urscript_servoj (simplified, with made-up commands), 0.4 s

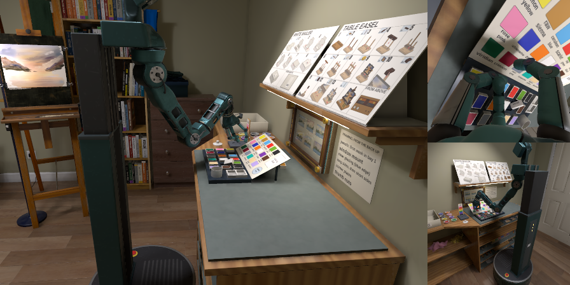R joints -33 27 106 13 -105 116, 499 231 905, 38 -25 -89, 5 -96 29, 19, tips 0 8 137, 33 19 153, 6 -4 119. Torso joints 635. Base. Camera 196 -1091 1361, 12 94 -32, 99 -12 3
servoj([-0.5840, 0.4651, 1.8496, 0.2209, -1.8301, 2.0280])
rq_move(222)
set_thumb([0.000, 0.008, 0.137])
set_index([0.033, 0.019, 0.153])
set_middle([0.006, -0.004, 0.119])
set_torso([0.635])
set_base([0.000, 0.000, 0.0000])

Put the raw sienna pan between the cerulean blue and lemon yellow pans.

servoj([-0.5365, 0.4743, 1.8424, 0.1156, -1.8906, 1.3925])
rq_move(217)
set_thumb([0.000, 0.020, 0.126])
set_index([0.033, 0.019, 0.152])
set_middle([0.001, 0.000, 0.127])
set_base([0.000, 0.000, -0.0005])
